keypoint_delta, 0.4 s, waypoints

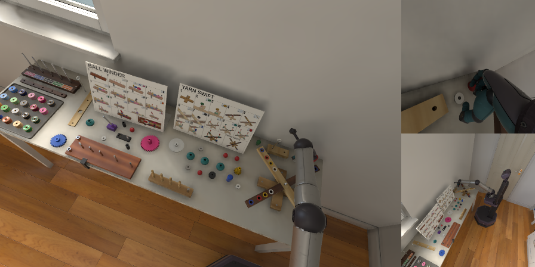R 642 1011 477, 0 100 -1, 95 0 32, 26, tips 16 19 106, 16 75 108, 6 44 74, -10 40 66, -21 39 60. Base. Camera 1058, 9 86 50, 100 -10 0

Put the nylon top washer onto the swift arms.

R500554498504499503495499500t500500500i500499499m500500500r500500500l500500500 B500500500
